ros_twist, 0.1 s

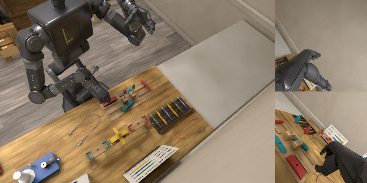R 408 -120 123, 28 1 -96, 96 10 28, 24, tips 15 19 125, 16 72 125, 6 44 74, -10 40 66, -21 39 59. L 442 100 590, 51 -86 1, -86 -51 4, 96, tips 15 12 123, 21 -106 124, 4 -106 125, -13 -107 122, -28 -104 102. Base. Camera 801 -465 1142, -24 45 -86, 78 61 10

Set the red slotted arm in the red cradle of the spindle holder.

right_twist: {linear: {x: -0.042, y: 0.089, z: -0.085}, angular: {x: 0.85, y: 0.48, z: -0.51}}
right_gripper: {position: 0.015}
right_thumb: {thumb_x: -0.010, thumb_y: -0.145, thumb_z: 0.033}
right_index: {index_x: -0.010, index_y: 0.133, index_z: 0.033}
right_middle: {middle_x: 0.000, middle_y: 0.000, middle_z: 0.029}
right_ring: {ring_x: 0.000, ring_y: 0.000, ring_z: 0.029}
right_little: {little_x: -0.002, little_y: 0.000, little_z: 0.011}
left_twist: {linear: {x: 0.000, y: 0.004, z: 0.000}, angular: {x: 0.00, y: 0.00, z: 0.00}}
left_gripper: {position: 0.096}
left_thumb: {thumb_x: 0.000, thumb_y: 0.000, thumb_z: 0.000}
left_index: {index_x: 0.000, index_y: 0.000, index_z: 0.000}
left_middle: {middle_x: 0.000, middle_y: 0.000, middle_z: 0.000}
left_ring: {ring_x: 0.000, ring_y: 0.000, ring_z: 0.000}
left_little: {little_x: 0.000, little_y: 0.000, little_z: 0.000}
cmd_vel: {linear: {x: 0.000, y: 0.000}, angular: {z: 0.00}}
